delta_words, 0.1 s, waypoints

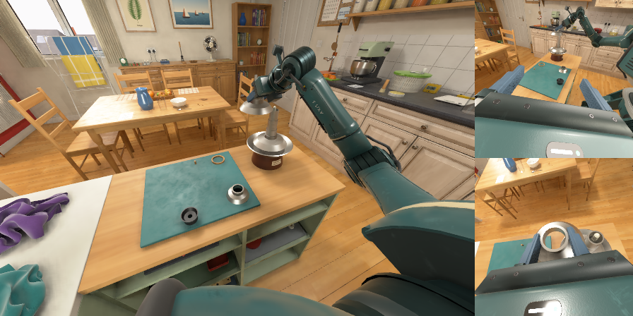R 71 180 586, -35 59 73, 90 -1 44, 51. L -459 155 90, 69 17 70, 68 17 -71, 110. Base. Head -22 38. Camera 513, 0 62 79, 100 0 0

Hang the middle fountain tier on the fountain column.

R right 37 up 24 away 22 cw 6 close 11 L right 0 B500500500 E500500
